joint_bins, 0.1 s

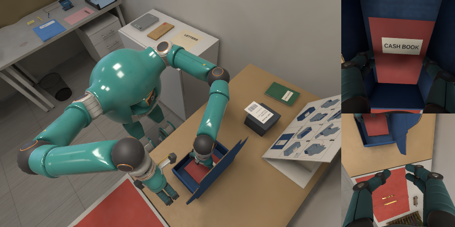R joints 147 71 -94 86 -70 88 -129, 583 -205 1086, 25 6 -97, 96 -10 25, 31, tips 0 -25 146, 12 23 147, -12 24 147. L joints 119 33 -82 74 -84 85 65, 562 -12 840, 0 0 -100, 100 -2 0, 99, tips 0 61 146, 12 -56 146, -12 -56 146. Torso joints 372. Base. Camera 727 -208 1678, -48 28 -83, 67 73 -14

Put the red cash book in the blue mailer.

128 128 128 128 128 128 128 63 128 128 128 128 128 128 128 128 128 128 127 128 127 128 128 128 171 128 137 127 128 121 128 128 121 128 128 128 128 128
